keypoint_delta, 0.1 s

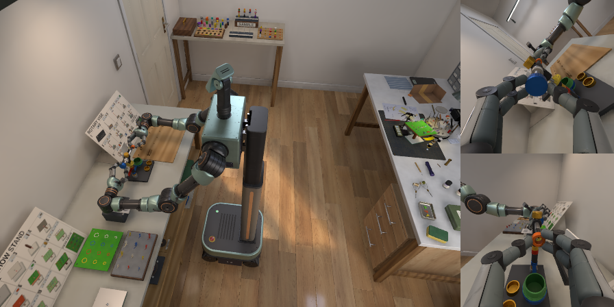R -567 1195 1114, -14 -2 -99, -98 -12 15, 12, tips 0 -15 145, 12 14 146, -12 14 146. L -595 1199 953, 8 0 100, 58 81 -4, 28, tips 0 23 145, 12 -23 147, -12 -21 146. Base. Camera 1384, 0 75 66, 100 0 0

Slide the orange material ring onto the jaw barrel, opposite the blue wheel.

R499500488487499501511502497t500509497i500493498m500493498 L499500500492488501510512500t500489497i500510498m500506498 B500500500
